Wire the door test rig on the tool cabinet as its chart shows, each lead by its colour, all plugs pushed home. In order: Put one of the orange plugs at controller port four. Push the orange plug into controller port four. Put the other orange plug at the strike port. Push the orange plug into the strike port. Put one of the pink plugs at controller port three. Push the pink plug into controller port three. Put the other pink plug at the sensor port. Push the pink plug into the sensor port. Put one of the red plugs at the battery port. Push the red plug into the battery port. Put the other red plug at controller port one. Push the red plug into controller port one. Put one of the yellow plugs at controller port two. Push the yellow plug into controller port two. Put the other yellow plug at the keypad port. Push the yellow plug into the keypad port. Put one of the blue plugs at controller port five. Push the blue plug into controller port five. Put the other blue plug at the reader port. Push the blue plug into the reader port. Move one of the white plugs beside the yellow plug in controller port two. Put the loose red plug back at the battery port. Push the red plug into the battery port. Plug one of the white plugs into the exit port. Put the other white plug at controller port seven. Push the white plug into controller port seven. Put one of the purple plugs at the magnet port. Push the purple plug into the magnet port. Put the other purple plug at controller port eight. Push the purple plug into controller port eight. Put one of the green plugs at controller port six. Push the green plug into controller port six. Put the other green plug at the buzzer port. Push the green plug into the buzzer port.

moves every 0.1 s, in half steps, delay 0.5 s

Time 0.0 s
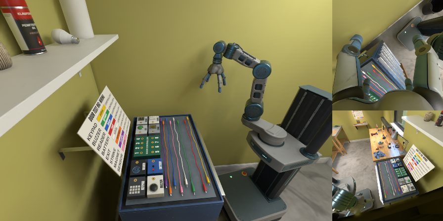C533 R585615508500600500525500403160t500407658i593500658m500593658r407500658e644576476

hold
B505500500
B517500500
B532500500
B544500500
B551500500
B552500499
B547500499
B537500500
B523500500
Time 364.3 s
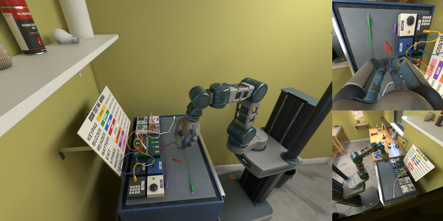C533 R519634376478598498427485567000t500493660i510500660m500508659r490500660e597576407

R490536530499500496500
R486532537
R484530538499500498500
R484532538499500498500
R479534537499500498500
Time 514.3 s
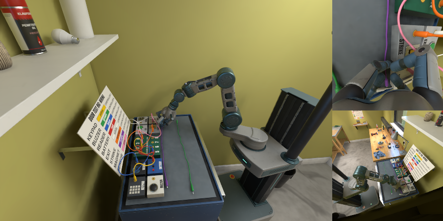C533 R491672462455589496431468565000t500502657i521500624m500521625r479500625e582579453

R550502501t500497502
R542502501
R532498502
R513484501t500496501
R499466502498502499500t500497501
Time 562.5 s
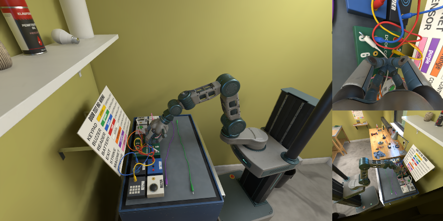C533 R473660412442581489430458558005t500488658i512500658m500512658r488500658e577580428

R494510502
R494506500
R496504501
hold
R500502500
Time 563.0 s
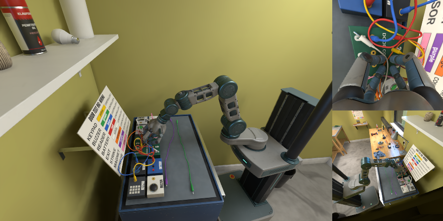C533 R472660413448585493432463563023t500479658i521500658m500521658r479500658e573581426

hold
Rt500499500
hold
R502498499
R504494501t500499500
R507488502
R511482503500498500500
R512482505501492496500
R508486508503482489500
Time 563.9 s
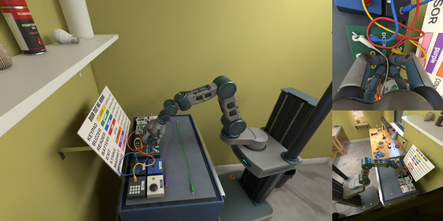C533 R471662413447585493432463563023t500479657i521500658m500521658r479500657e572582426

R503490512503480489500
R501494510501482489500
R502496506500488494500
hold
hold
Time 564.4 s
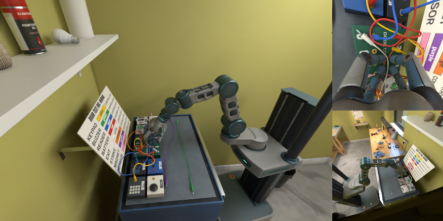C533 R473659414449585492430463561024t500478657i521500658m500521658r479500657e575581427

hold
hold
hold
R496504499
R493510498
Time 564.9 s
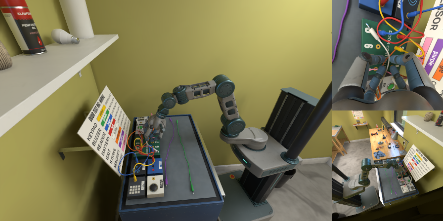C533 R474657415456589488420468550024t500478657i521500658m500521658r479500657e572582430

R489516497
R489520497
R491518498
R494512500
R496506499
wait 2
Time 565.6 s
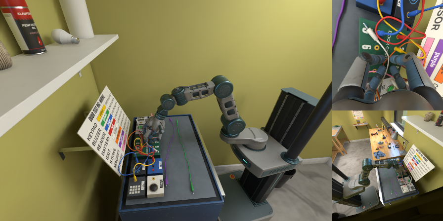C533 R472659415456589488420468550024t500478657i521500658m500521658r479500657e570583430

Rt500505500i494500500m500494500r505500500
hold
Rt500505500i494500500
Rt500505500i494500500m500494500r505500500
Rt500505500i494500500m500494500r506500500
Rt500505500i494500500m500494500
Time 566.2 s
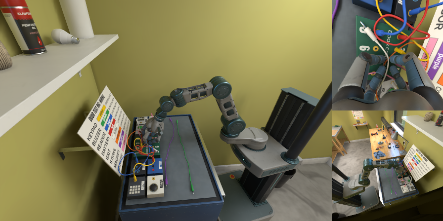C533 R471662415456589488420467551024t500478657i521500658m500521658r479500657e568584430

Rt500505500i494500499m500493499r507500499
Rt500506500i493500499m500492499r507500499
Rt500506500i493500499m500492499r508500499
Rt500507499i492500498m500491498r503500498
Rt500509498i491500498m500495497
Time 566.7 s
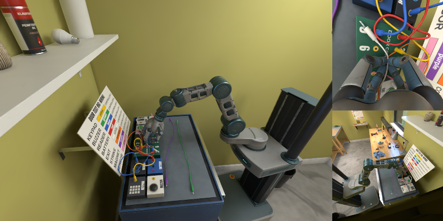C533 R471662415456589488420467550008t500487658i512500658m500514658r484500658e568584430

Rt500509495i488500494m500487493r512500494
Rt500515491i479500487m500478487r522500489
Rt500520487i470500480m500469481r530500483
Rt500521487i469500479m500468480r531500481
Rt500520488i470500480r530500482
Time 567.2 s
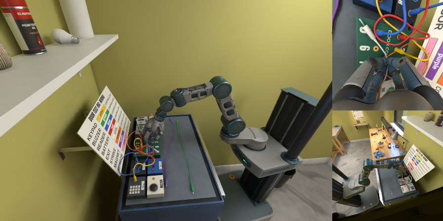C533 R471662415456589488420467550003t500490660i511500660m500512661r486500660e568584430

hold
hold
hold
R502498499
R502494499
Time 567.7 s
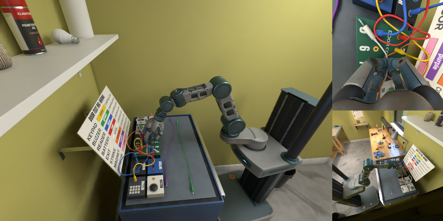C533 R471662415456589488420467550000t500492659i509500660m500510660r488500659e568584430

R504490501
R505488503
R507486504
R507486502
R507486502
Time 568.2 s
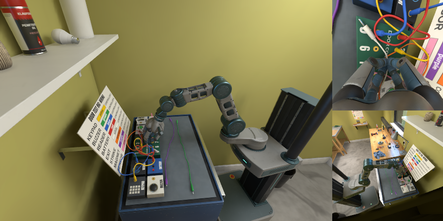C533 R471662415456589488420468550000t500492659i510500660m500510660r488500659e568584430

R507488502
hold
hold
hold
hold
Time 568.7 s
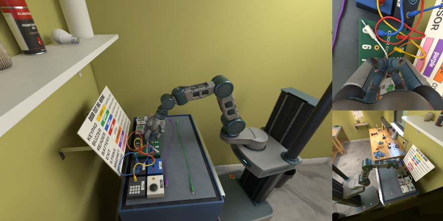C533 R473658415456589488420467550000t500492659i510500660m500510660r488500659e571582430

R500498500
hold
hold
hold
R504494499
R510488499
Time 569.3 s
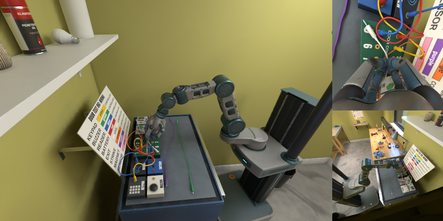C533 R473657415456589488420468550000t500492659i510500660m500510660r488500659e572582430

R518476499500502500500
R524466497501504502500
R527462494
R533462493500502500500
R540464489499502498500
R547468483501504496500
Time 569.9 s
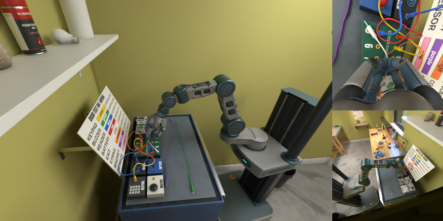C533 R475655415456589488420468551000t500492659i510500660m500510660r488500659e573581430

R554472477500502492500
R558476471501502489500
R560480471501502487500
R557486467501502487500
R552500465500502485500
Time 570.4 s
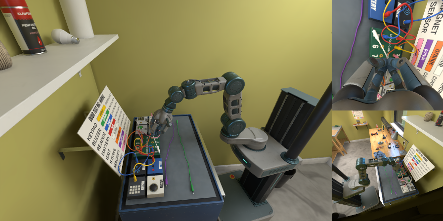C533 R484645414455589489422467553000t500492659i510500660m500510660r488500660e583578430

R547514462500502485500
R543524459502504485500
R540530458502504485500
R540532458502504485500
R535528463502504485500
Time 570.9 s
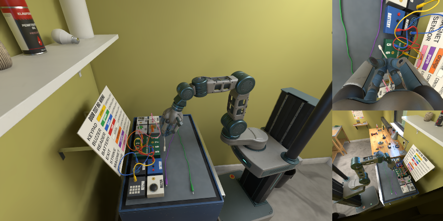C533 R499640406463592490420474554000t500492659i510500660m500510660r488500660e593576428

R527520472501502489500
R517514481500500494500
R510508491499500496500
hold
hold
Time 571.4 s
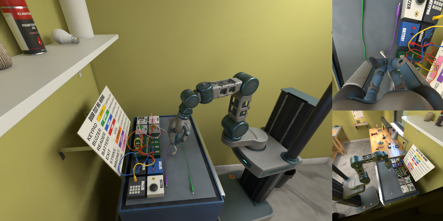C533 R511648396475597493419484557000t500492659i510500660m500510660r488500660e595576423

hold
hold
hold
hold
hold
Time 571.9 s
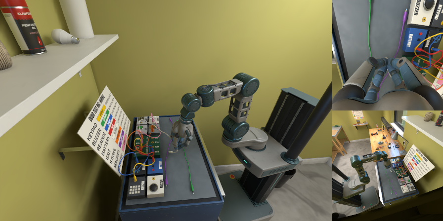C533 R514650392480598493419487557000t500492659i510500660m500510660r488500660e595576421

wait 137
R501494498
R502484493
R503472489501500502500
R503464482
R506462476501500502500
R506464471
R505472467499500502500
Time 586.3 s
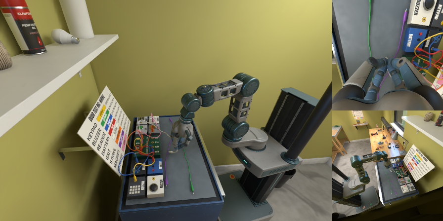C533 R514650392480598493419487557000t500492659i510500660m500510660r488500660e595576421

R505480465499500502500
R502486470
R502492479501500502500
R501496489
hold
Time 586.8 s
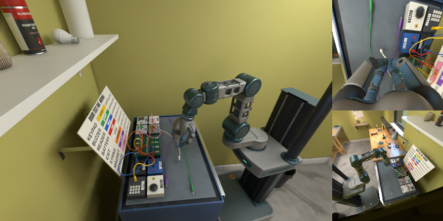C533 R516641387478597493419486557000t500492659i510500660m500510660r488500660e596576419

hold
hold
hold
hold
hold
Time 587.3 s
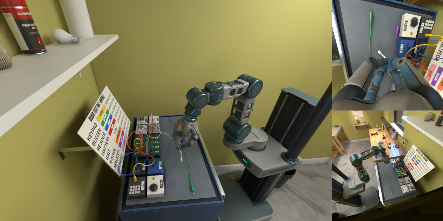C533 R516638381476597493420485557000t500492659i510500660m500510660r488500660e597576417

hold
R498506501
R497514503502500499500
R495526505503500497500
R494534508
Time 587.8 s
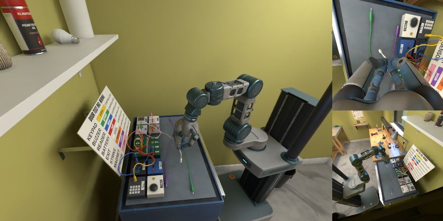C533 R516638380476597492420485557000t500492659i510500660m500510660r488500660e597576417

R493536519501500498500
R493534527501500498500
R494534531501500496500
R495534533501500496500
R497536532
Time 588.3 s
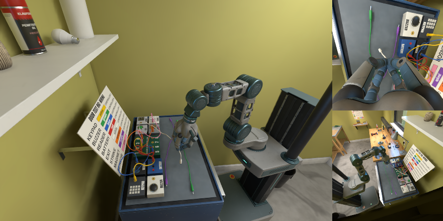C533 R516641381477597494419485557000t500492659i510500660m500510660r488500660e596576416

R498534532501500498500
R498534530503500495500
R497534528503500495500
R497534526503500495500
R498532523
